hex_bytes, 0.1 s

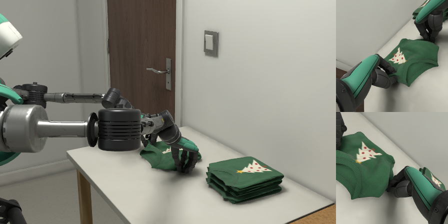R 49 577 1197, -2 100 5, 79 -2 61, 0, tips 16 39 125, 22 52 126, 3 49 125, -13 47 122, -28 49 109. L -67 552 1345, 15 99 0, -95 14 -29, 3, tips 15 -36 124, 21 -53 126, 4 -55 125, -13 -50 123, -28 -49 109. Base. Camera 593, 0 30 95, 100 -1 0

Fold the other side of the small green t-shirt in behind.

800800800800800800FF98008008008008008008008008008008008008008008008067AE78981A7FA80BFFA800800800800800800800800800800800800800800800800800800
